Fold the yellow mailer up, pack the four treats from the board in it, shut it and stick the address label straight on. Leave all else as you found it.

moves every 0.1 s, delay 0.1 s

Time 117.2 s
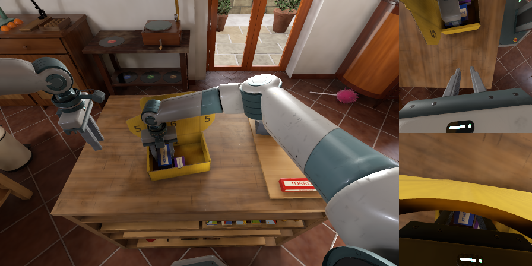C550 R460672362499600500598501517057e540578346 L409630350501600500516499401030e353534293 E491549

hold
R501500500500500500513
R501499500
R501498499
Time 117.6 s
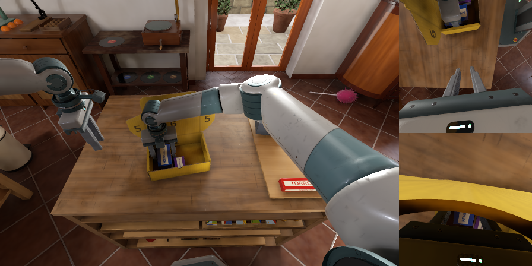C549 R460673363500600500598500517070e539578346 L409630350501600500516499401030e353534294 E491549

R501495498
R501489499
R501481499
R501464500
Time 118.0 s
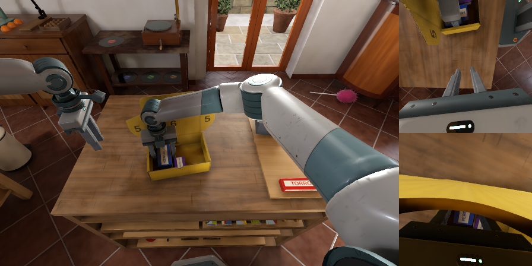C550 R460671362500600500598500518070e540577346 L409630350501600500516499401030e353534293 E491549

R503449499500500500497
R511440500e514462508
R523441500e525463508
R540456501500501500500e541472506
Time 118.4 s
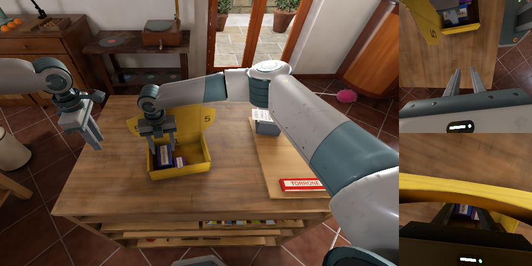C550 R461655363499600500598500518067e542569348 L409629350501600500516499401030e353533293 E491549

R555473501e553482504
R565487502499502500500e561490501
R569495502e562494498
R570497502
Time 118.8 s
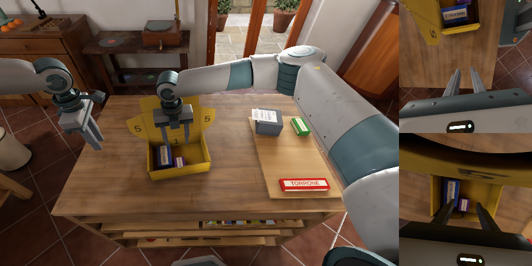C549 R478646363499600500599501516067e558560349 L409630350501600500516499401030e352533294 E491549

R569497502500501499500
R570498502500502499500
R570498502
R570498502500502500500e560495482
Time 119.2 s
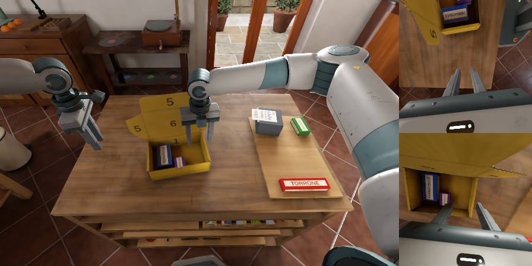C550 R501646363499600500599500514067e580559346 L409630350501600500516499401030e352534293 E491549

R570498502
R570498502500502500500
R570498503
R569498505499502499500
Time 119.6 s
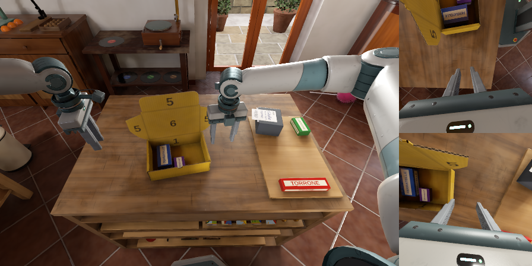C550 R523645364499600501599501513067e600558338 L409629350501600500516499401030e352534293 E491549

R568498509e547496472
R567499514e543495472
R566499519500502500500
R564499524
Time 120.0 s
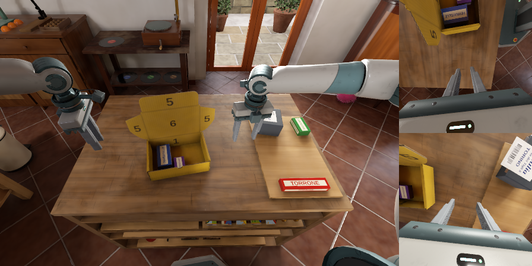C549 R545645367499600500599501511067e617556328 L409629350500600500516500401030e352533293 E491549

R563499527
R562499529500502499500
R562499529e517498485
R562499529
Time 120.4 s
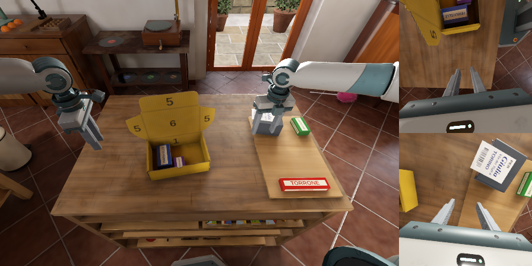C549 R566645375499600499600501509067e627556320 L409629350500600500516500401030e352533293 E491549

R562499529501501500500
R562499529501502500500
R562499529
R562499529e501500499
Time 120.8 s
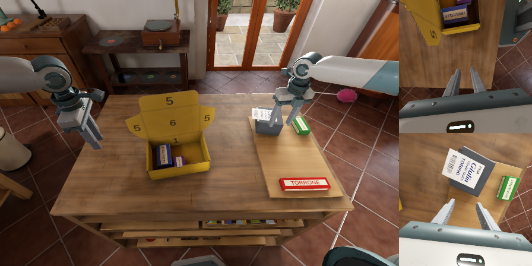C549 R587644385499600500600501508067e632556315 L409628350500600500516500401030e352533293 E491549

R562499529501501499500
R561498529501502499500
R561500529
R558506527
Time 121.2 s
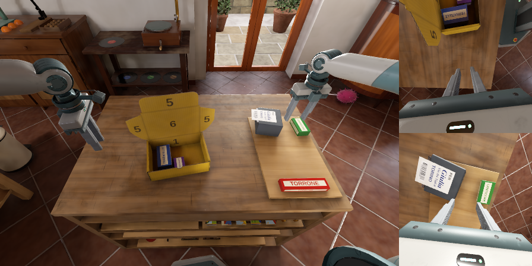C549 R608646394499600500600501506067e632558314 L409630350500600500516499401030e352534294 E491549

R552515524500501499500
R537529517
R520540509
R507534503
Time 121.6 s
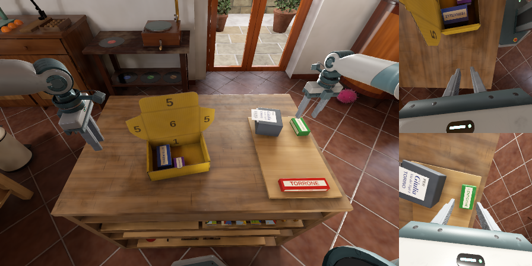C550 R624652401498600499600502505067e628562318 L409630350500600500516500401030e352534294 E491549

hold
hold
hold
hold
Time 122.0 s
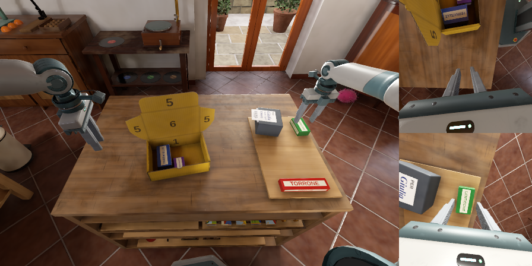C550 R625659402499600500600501505067e626567320 L409630350500600500516500401030e352534293 E491549

hold
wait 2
R498498498
hold
hold
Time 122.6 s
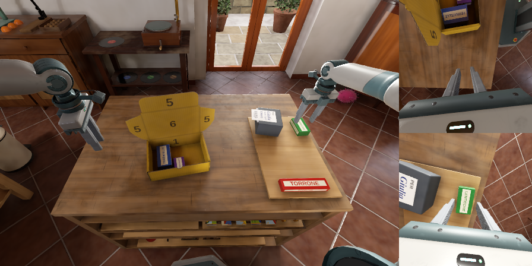C550 R625659402499600500600501505067e626567320 L409630350500600500516499401030e352534293 E491549

hold
R499513499501500499500e494505505
R498526500501500499497
R498532500
